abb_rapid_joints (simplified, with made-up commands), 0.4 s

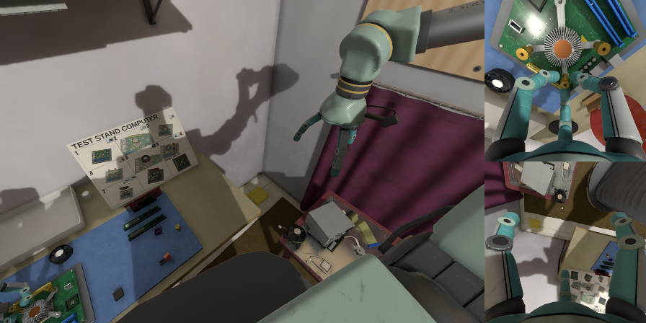R joints -8 125 6 123 -85 82 99, 340 -395 1145, 0 0 -100, 0 100 0, 142, tips 0 -82 147, 71 41 147, -71 41 147. L joints 27 63 -33 98 -149 109 163, 416 459 863, 0 0 -100, -100 6 0, 22, tips 0 19 146, 17 -9 147, -16 -9 146. Torso joints 432. Base. Camera 98 -35 1475, 63 -30 -71, -43 -90 0
T_ROB_R: MoveAbsJ [-7.7,125.3,5.6,123.2,-84.6,81.5,98.6], v10, fine, tool0;
T_ROB_R: g_MoveTo 142.1;
T_ROB_R: Set_thumb [0.0,-81.8,146.7];
T_ROB_R: Set_index [70.7,40.8,146.7];
T_ROB_R: Set_middle [-70.7,40.8,146.7];
T_ROB_L: MoveAbsJ [27.1,63.1,-33.2,97.7,-149.1,109.3,163.0], v10, fine, tool0;
T_ROB_L: g_MoveTo 22.0;
T_ROB_L: Set_thumb [0.0,19.2,146.4];
T_ROB_L: Set_index [16.7,-9.3,146.8];
T_ROB_L: Set_middle [-16.4,-9.1,146.3];
Set_torso [432.1];
Set_base [0.0,0.0,0.0];

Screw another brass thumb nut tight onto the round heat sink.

T_ROB_L: MoveAbsJ [27.2,63.2,-33.5,97.7,-148.9,109.1,162.1], v10, fine, tool0;
T_ROB_L: g_MoveTo 13.4;
T_ROB_L: Set_thumb [0.0,15.2,146.4];
T_ROB_L: Set_index [11.7,-7.3,146.8];
T_ROB_L: Set_middle [-12.4,-7.1,146.3];
